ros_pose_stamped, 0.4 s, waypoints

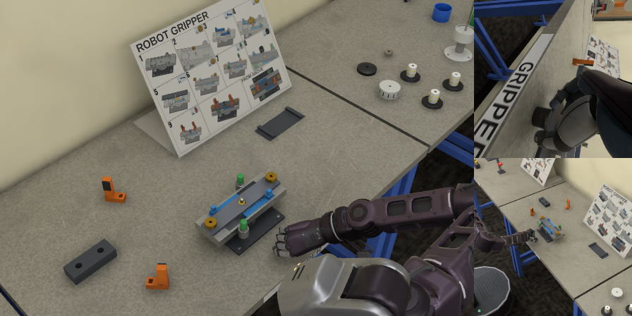R 397 -342 20, 69 -16 -71, 23 97 0, 22, tips 12 15 104, 13 64 106, 5 36 62, -8 34 55, -18 32 50. Base. Camera -63 313 1046, 49 -53 -70, -73 -68 0
pose: {position: {x: 0.3972, y: -0.3416, z: 0.0204}, orientation: {x: 0.108, y: 0.917, z: -0.044, w: 0.380}}
gripper: {position: 0.0225}
thumb: {thumb_x: 0.0120, thumb_y: 0.0149, thumb_z: 0.1041}
index: {index_x: 0.0125, index_y: 0.0638, index_z: 0.1055}
middle: {middle_x: 0.0054, middle_y: 0.0361, middle_z: 0.0620}
ring: {ring_x: -0.0081, ring_y: 0.0336, ring_z: 0.0553}
little: {little_x: -0.0179, little_y: 0.0324, little_z: 0.0500}
base: {forward: 0.0000, left: 0.0000, turn_left: 0.000}

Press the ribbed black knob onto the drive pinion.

pose: {position: {x: 0.3993, y: -0.3425, z: 0.0170}, orientation: {x: 0.109, y: 0.917, z: -0.045, w: 0.380}}
gripper: {position: 0.0152}
thumb: {thumb_x: 0.0130, thumb_y: 0.0199, thumb_z: 0.1051}
index: {index_x: 0.0125, index_y: 0.0578, index_z: 0.1055}
middle: {middle_x: 0.0053, middle_y: 0.0361, middle_z: 0.0623}
ring: {ring_x: -0.0082, ring_y: 0.0334, ring_z: 0.0546}
little: {little_x: -0.0177, little_y: 0.0324, little_z: 0.0501}
base: {forward: 0.0000, left: 0.0001, turn_left: 0.000}
